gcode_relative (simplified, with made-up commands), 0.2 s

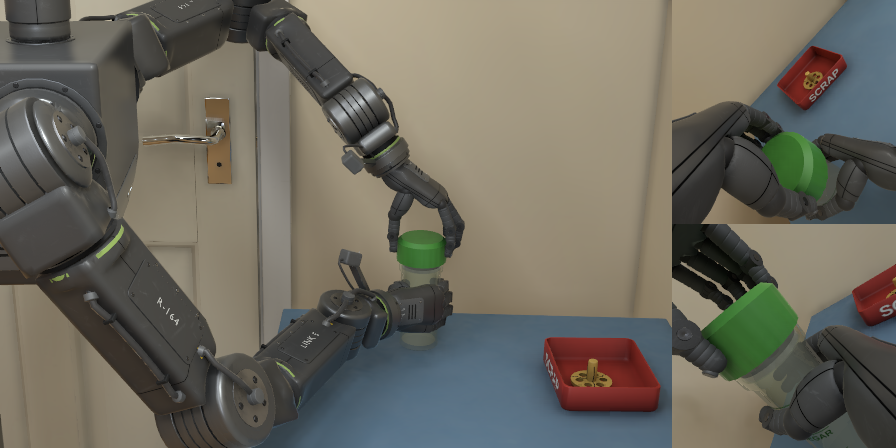R 493 242 897, 17 97 -16, 98 -17 1, 24, tips 13 16 103, 18 56 104, 4 51 104, -10 58 101, -21 67 91. L 485 214 967, -2 1 -100, -98 20 3, 59, tips 14 -5 105, 17 -76 105, 3 -77 105, -11 -73 102, -23 -72 92. Base. Camera 287 -1091 1466, 6 94 -34, 100 -6 1

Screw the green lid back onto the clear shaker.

T1 G91 G1 X0.0 Y0.0 Z0.0 A0.0 B0.0 C0.0 S9.3
T1 M100 (thumb) 1.0 -0.1 -0.9
T1 M100 (little) -5.3 -1.8 1.0
T2 G91 G1 X-0.4 Y0.5 Z-0.6 A-0.2 B-0.4 C-18.8 S44.4
T2 M100 (thumb) -0.6 5.1 2.1
T2 M100 (index) -0.2 -1.5 0.5
T2 M100 (middle) 0.4 -1.4 0.0
T2 M100 (ring) 0.4 -0.9 0.1
